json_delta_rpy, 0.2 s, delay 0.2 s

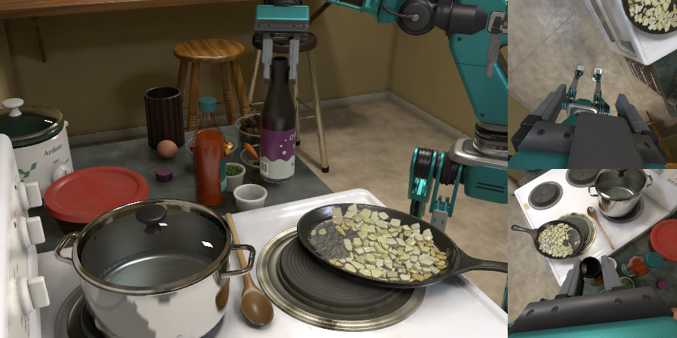R 475 -394 242, 60 21 -77, 33 -94 0, 34. L 347 -7 262, 0 0 -100, 0 -100 0, 94. Camera 1327 -65 544, -81 -36 -47, -41 91 0

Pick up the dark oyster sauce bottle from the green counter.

{"right": {"position": {"x": -5.1, "y": 3.1, "z": -15.7}, "rotation": {"roll": -0.2, "pitch": 0.0, "yaw": 0.8}, "grip": 0.00}}
